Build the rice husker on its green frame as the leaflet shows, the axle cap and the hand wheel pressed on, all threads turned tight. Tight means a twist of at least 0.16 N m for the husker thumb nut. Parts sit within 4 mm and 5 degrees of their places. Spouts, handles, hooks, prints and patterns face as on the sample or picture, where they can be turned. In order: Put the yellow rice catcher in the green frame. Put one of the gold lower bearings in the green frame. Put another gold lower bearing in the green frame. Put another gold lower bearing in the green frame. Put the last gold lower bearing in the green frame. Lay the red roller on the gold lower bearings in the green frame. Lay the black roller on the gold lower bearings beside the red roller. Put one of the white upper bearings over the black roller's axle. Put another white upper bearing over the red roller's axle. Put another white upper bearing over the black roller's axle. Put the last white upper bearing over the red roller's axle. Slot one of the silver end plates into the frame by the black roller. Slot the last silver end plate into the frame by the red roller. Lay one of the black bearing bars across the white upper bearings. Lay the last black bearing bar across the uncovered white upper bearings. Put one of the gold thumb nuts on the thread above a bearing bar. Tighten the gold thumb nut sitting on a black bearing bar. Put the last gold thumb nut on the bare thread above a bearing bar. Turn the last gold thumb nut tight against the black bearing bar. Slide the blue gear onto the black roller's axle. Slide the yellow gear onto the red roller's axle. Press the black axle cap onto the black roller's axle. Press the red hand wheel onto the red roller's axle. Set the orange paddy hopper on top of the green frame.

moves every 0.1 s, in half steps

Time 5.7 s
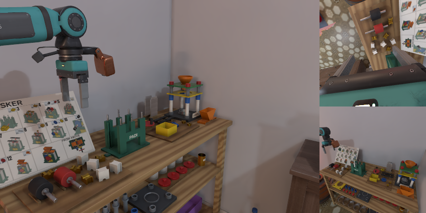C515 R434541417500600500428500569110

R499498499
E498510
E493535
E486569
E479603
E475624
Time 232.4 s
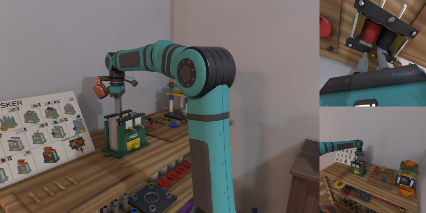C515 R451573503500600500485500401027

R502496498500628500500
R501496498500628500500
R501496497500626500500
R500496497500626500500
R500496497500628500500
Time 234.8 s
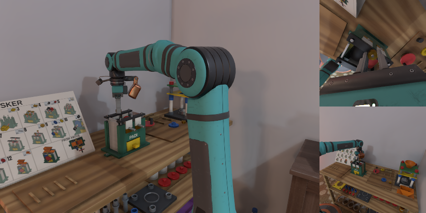C515 R452573503500600500487500599026

R500498498500544500500
R500498498500544500500
R500498498500532500500
hold
hold
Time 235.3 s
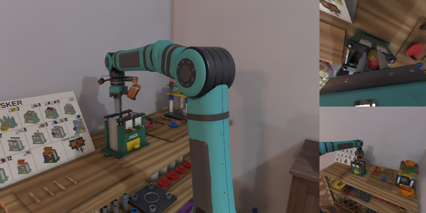C515 R451573503500600500509500600027

hold
hold
hold
hold
R502498498500502500510
R502498498500502500509
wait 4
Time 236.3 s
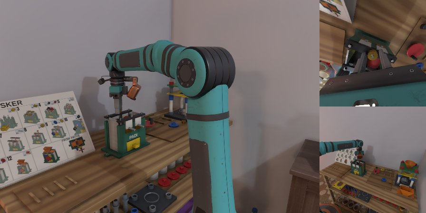C515 R452573503500600500510500599036

R500476498
R500458498
R504448500500496500500
R510456503500490500500
R519468510500478500500
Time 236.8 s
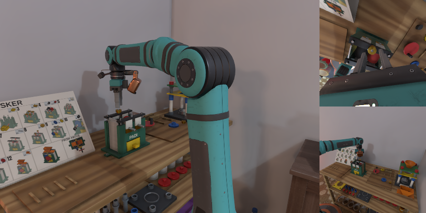C515 R452565504500600500507500600036

R525478514500466500511
R531488521500458500500
R536492524500454500500
R540498529500454500500
R545500533500454500500
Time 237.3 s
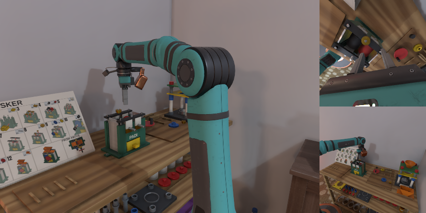C515 R460563509500600499474501597047

R547504535502454500500
R549506538502454501500
R551510541502454501500
R553512543500454500500
R554514547500454500500
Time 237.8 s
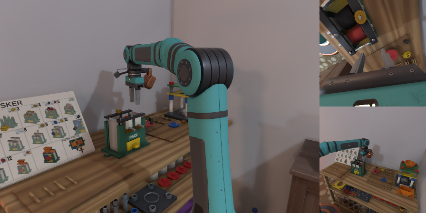C515 R471566519500600500442500581047

R557514548501454498500
R559518551501452498500
R561520552501452499500
R563524553500454500500
R563524554500454500500
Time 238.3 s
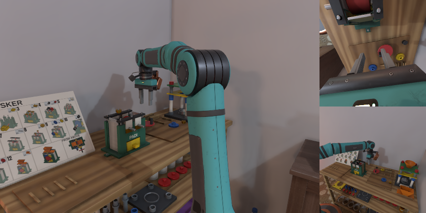C515 R484571531500600499417500555047

R567528556500454500500
R568530557502454499500
R570532556502454499500
R571532559502454499500
R572536562500452500500
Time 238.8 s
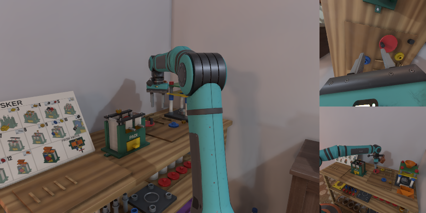C515 R499578544500600500403500522047

R572536561500452500500
R575538561500454500500
R575540562502454500500
R579544563502454500500
R580544564502454500500
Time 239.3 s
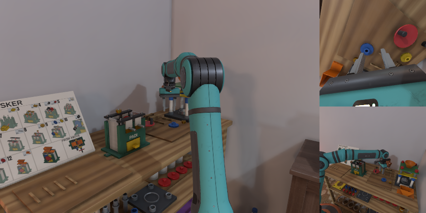C515 R516588559500600500401500486047

R580546563500454500500
R580546563500454500500
R581548562500454500500
R578546557502456501500
R566538544503464499500
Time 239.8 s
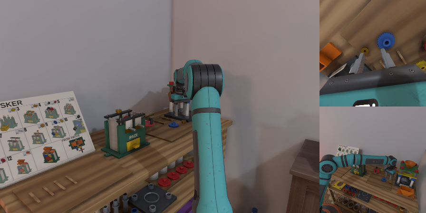C515 R534599573499600499412499453047

R547528532501474498500
R525512517501486498500
hold
R503498499
hold
